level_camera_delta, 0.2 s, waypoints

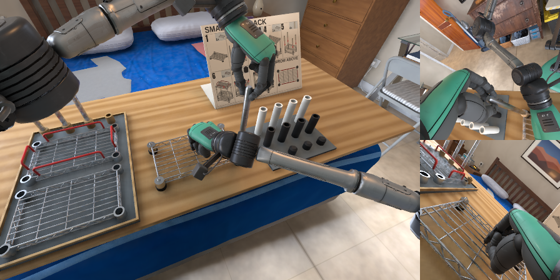R -53 452 390, -25 92 31, -59 -40 70, 0, tips 21 44 80, 17 50 125, 6 44 74, -10 40 66, -22 38 60. L 80 241 372, 1 100 -1, -82 1 57, 7, tips 15 -36 124, 23 -61 125, 6 -55 124, -10 -43 56, -22 -42 51. Base. Head 6 39. Camera 685, -1 73 68, 100 1 0

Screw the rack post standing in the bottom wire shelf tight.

R502517500498500498500t500500500i500501500m500500500r500500500l500500500 L499500502501509501498t501500500i501500500m500499500r500501500l500500500 B500500500
